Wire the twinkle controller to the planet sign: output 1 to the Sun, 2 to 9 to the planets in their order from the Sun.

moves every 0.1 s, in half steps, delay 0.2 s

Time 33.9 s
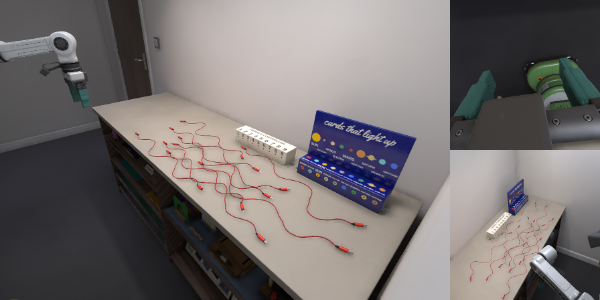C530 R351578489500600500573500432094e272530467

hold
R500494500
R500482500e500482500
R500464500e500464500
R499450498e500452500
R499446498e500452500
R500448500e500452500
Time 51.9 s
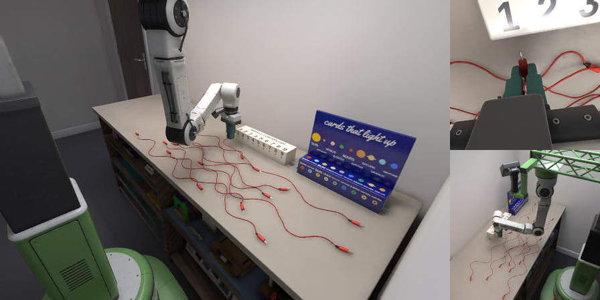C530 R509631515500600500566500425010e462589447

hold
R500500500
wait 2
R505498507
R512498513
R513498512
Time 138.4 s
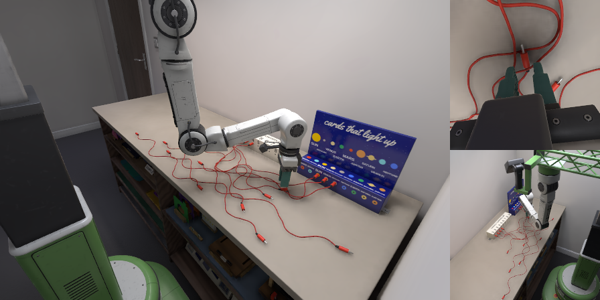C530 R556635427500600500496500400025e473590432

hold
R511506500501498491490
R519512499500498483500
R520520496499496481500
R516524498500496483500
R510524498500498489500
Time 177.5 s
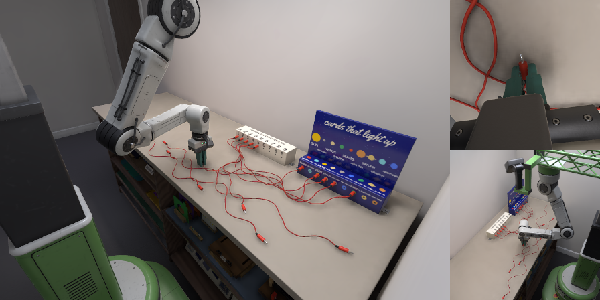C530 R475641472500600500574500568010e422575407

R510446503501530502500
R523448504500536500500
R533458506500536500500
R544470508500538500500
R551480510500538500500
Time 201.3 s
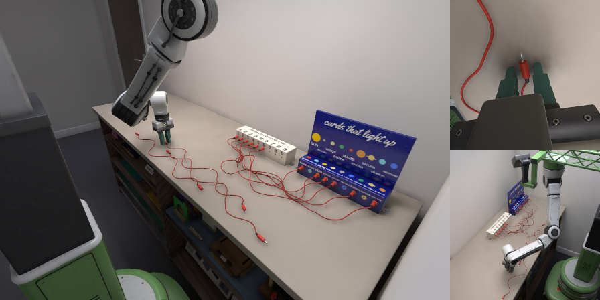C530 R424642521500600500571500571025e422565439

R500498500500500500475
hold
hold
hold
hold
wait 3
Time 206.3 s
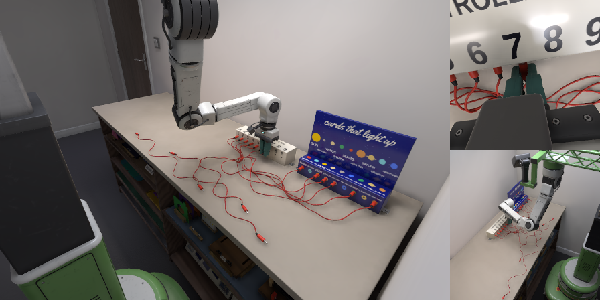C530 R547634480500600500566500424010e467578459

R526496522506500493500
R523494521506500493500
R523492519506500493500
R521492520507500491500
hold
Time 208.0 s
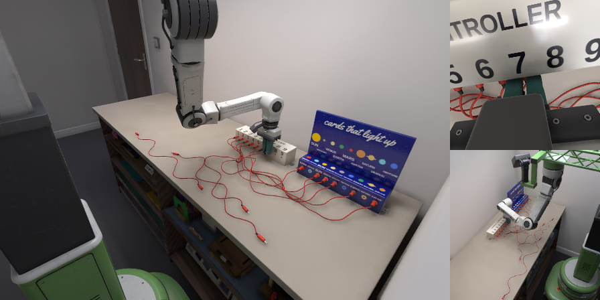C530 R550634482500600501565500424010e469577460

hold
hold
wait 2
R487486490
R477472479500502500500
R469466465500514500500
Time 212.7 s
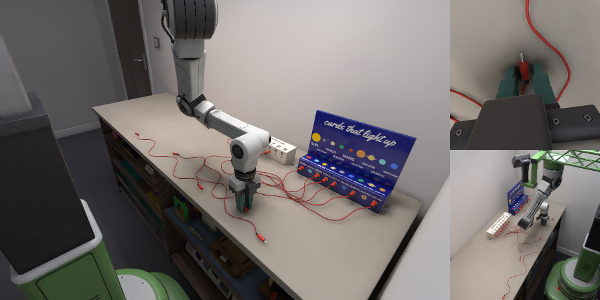C530 R518642402503600495414500450025e469570472

hold
hold
hold
hold
hold
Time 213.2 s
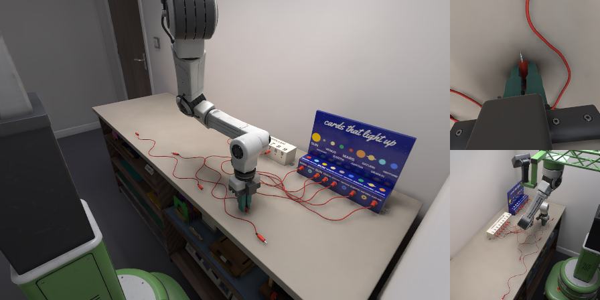C530 R518642402503600495414500450010e469570472

hold
R500480500
R502458499500496500500
R511440500501484502500
R522434500501470502500e494514481
R540444497500464500500e502524467
R557460497502462499500e512534454
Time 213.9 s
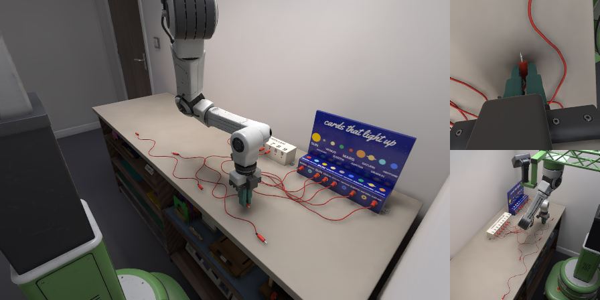C530 R519635402503600495416500446010e468570472

R569478496502462499500e520538442
R573490494500462500500e525538438
R575498494500462500500
R576500495500462500500
R576500495502462499500
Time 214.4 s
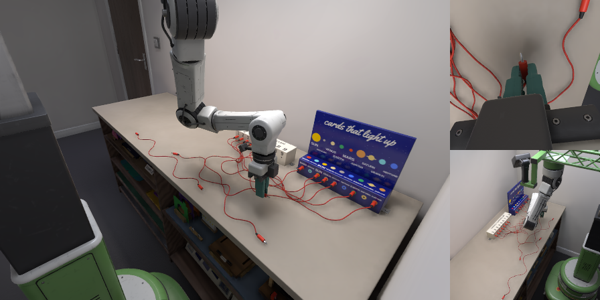C530 R536626401504600496442499419010e472580456

R574500496501462497500
R576498495501462497500
R577498497500462500500
R576500495500462500500
R574500496501462497500
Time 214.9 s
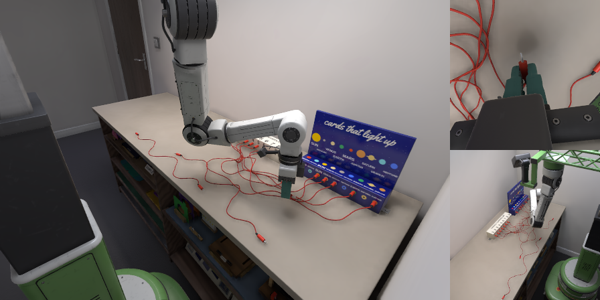C530 R553626400505600498470500405010e479586439

R576498495501462497500
R576498495502462499500
R576498495502462499500
R576498495501462497500e556484402
R576498495501462497500
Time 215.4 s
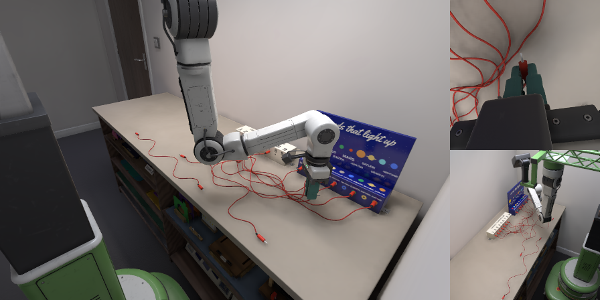C530 R575626398504600500508499400010e493588409

R576498495501464497500
R577498499502462499500
R577502497502462499500
R575508500501462497500
R573514505503464497500
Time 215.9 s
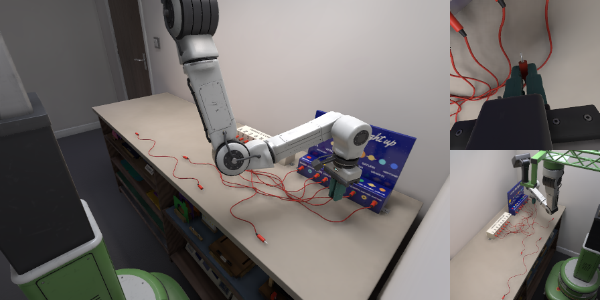C530 R593626397504600501538500408010e507583391

R567524512501468497500
R559530513501476497500
R545528514501486497500
R530522510
R516512507
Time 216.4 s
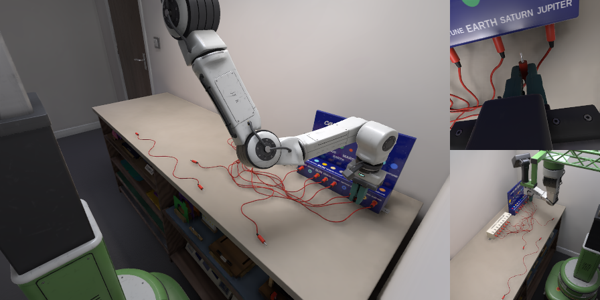C530 R612632399504600503565500424010e526572384

hold
R500500500
hold
hold
R499500503
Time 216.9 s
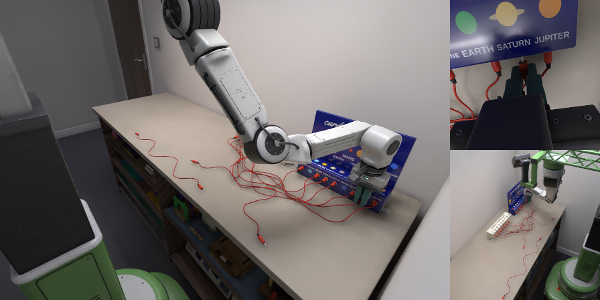C530 R615634400505600504566500425010e528571385

R500500504
R504500505
R507500506
R511498511
R515498516502500499500
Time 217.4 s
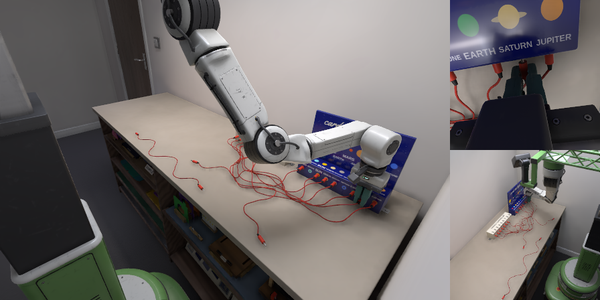C530 R615634401505600504565500424010e528571386

R523496519505500496500
R527494524506500493500e515488500
R527492524e515490500
R529492523505500491500e512494502
R529492523e506498504
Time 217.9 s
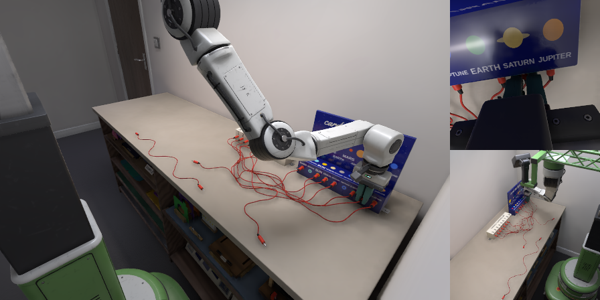C530 R618634403504600504565501424010e532569386

R529492523
hold
hold
hold
R513496510503498492500
R499500498500498496500
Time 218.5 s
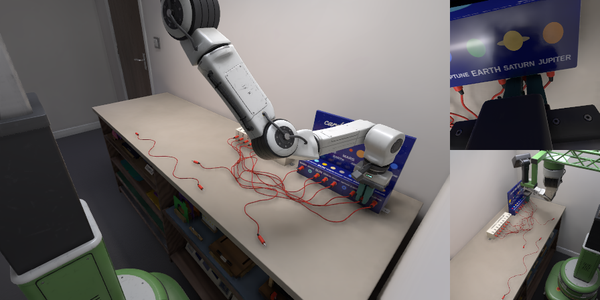C530 R618634403503600504565501424010e533568386

R497500497499500498500
hold
hold
R498500501500500500515
hold
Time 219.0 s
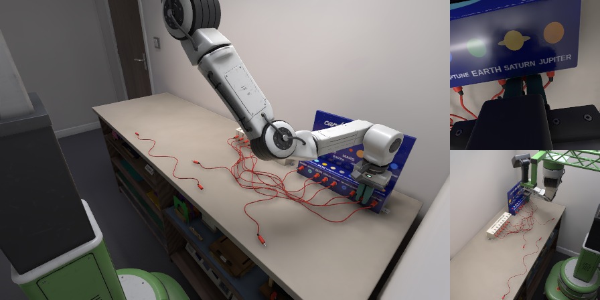C530 R618634403504600503565500424010e532568386

hold
hold
R499500498
hold
hold
hold
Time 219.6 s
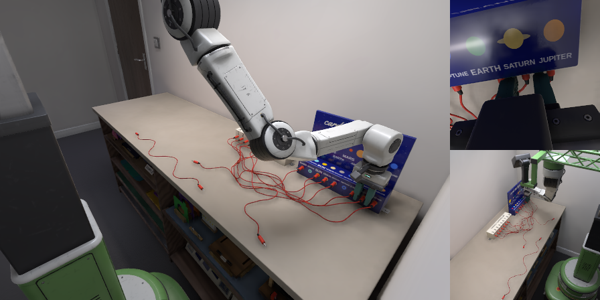C530 R618635403504600503565500424025e532569386

R490486491
R474472483
R447462480500510500500
R423462486501522502500
R405472499501530502500
R397486511499534503500e406554540
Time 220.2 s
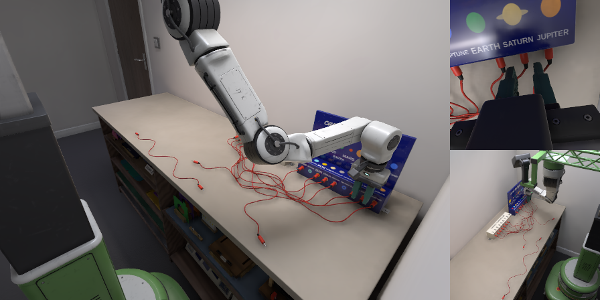C530 R610629400504600503562500421025e521575385

R393498524499536503500e404552562
R393500524499536503500
R392502526499536503500
R393500528499536503500
R393500528499536503500
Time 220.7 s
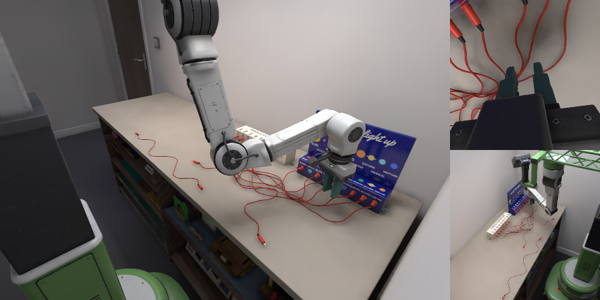C530 R584626404504600502535500406025e496588404

R393502528499536503500
R393502528499536503500
R390502527500536504500e430464636
R389502525498536505500e427454620
R389502525497536503500e426448605
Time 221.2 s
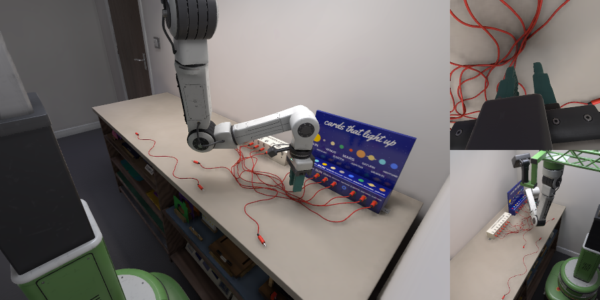C530 R559626411504600501506501400025e480587438

R390502527499536503500e423442593
R390502527499536503500e427436586
R392500526499536503500e428428579
R392500526499536503500e432420573
R392500526499536503500e436414567
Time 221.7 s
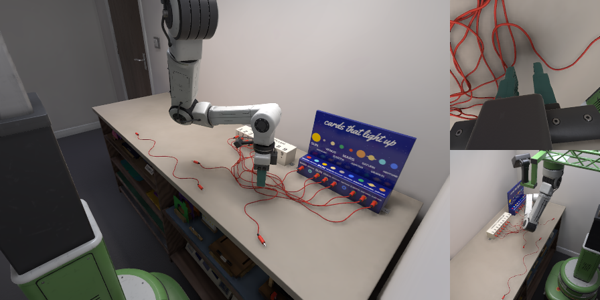C530 R531626418503600500474501404025e461573466

R394500525501536502500e440410561
R394500525501536502500e446406554
R398500526501534502500
R422500521501526502500e449434518
R449500512501516502500e425470474
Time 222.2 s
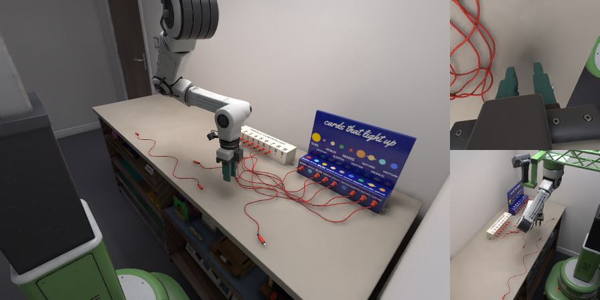C530 R503626425502600500443501418025e445550483

R463500509499512503500e393492427
R464500508498512501500e373498387
R464502508500512500500e374500359
R464504508502514499500e387502336
R461514509500516500500e408502319
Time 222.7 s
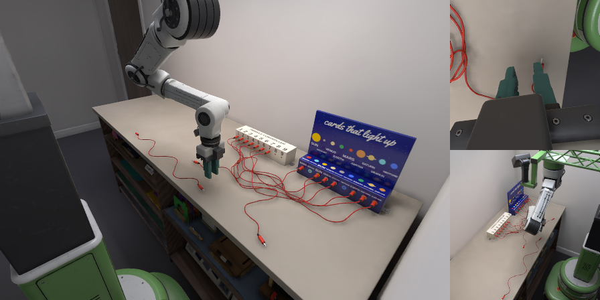C530 R488626429500600499430500428025e422541472

R457526511500518500500e432502314
R461532509500518500500e462502347
R476534505503516501500e488506423
R493530503503514501500e503508486
R499518503e504506505
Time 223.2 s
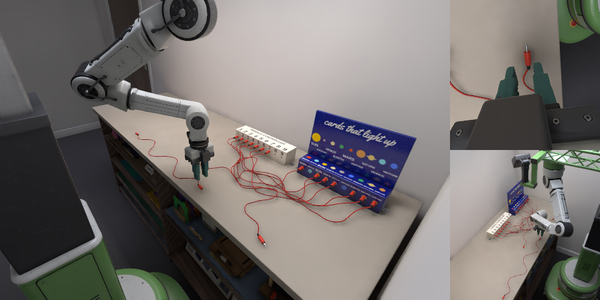C530 R477632431500600500420500440025e400542427

hold
hold
R502514499494500496500
R502530499491500493500
R502536499
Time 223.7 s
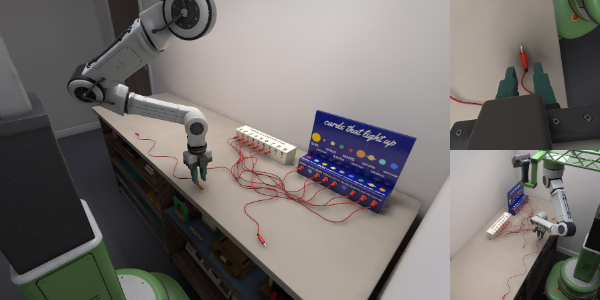C530 R477635431500600500417500444025e400543428

R502530499497500497500
R500518500
hold
hold
R500498500501500502475
